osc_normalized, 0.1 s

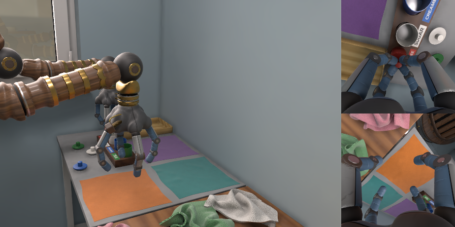R 602 -80 939, 0 0 -100, -14 99 0, 110, tips 0 -65 179, 65 0 178, 0 65 178, -64 0 179. L 619 452 869, 0 0 -100, -37 -93 0, 12, tips 0 17 175, 15 0 174, 0 -15 174, -16 0 174. Base. Camera 447 -871 1341, 32 90 -30, 95 -33 3

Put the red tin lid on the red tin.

[0.002, 0.002, -0.001, 0.000, 0.000, 0.000, -0.13, 0.000, 0.000, 0.000, 0.000, 0.000, 0.000, 0.000, 0.000, 0.000, 0.000, 0.000, 0.000, 0.003, 0.002, 0.012, 0.000, 0.000, 0.000, 1.00, 0.000, 0.017, 0.011, 0.026, 0.002, 0.017, -0.001, -0.022, 0.012, -0.029, 0.003, 0.019, 0.000, 0.000, 0.000]
